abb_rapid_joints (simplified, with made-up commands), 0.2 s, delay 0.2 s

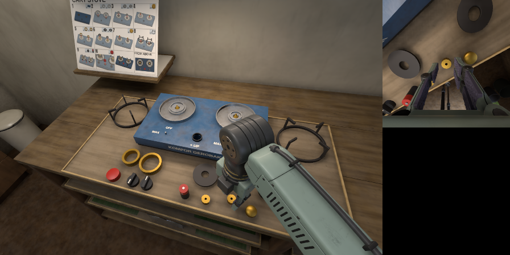R joints 65 89 -82 130 95 -96 -102, 591 -2 54, 0 0 -100, -23 -97 0, 35. Torso joints 617. Base. Camera 390 -68 554, 49 46 -74, 62 -78 -8
MoveAbsJ [65.3,89.3,-82.1,130.2,94.6,-96.2,-101.9], v10, fine, tool0;
g_MoveTo 35.0;
Set_torso [617.3];
Set_base [0.0,0.0,0.0];

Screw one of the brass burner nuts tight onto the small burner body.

MoveAbsJ [65.5,88.1,-84.3,130.5,92.2,-95.3,-102.0], v50, fine, tool0;
g_MoveTo 34.2;
Set_base [0.0,0.1,0.0];
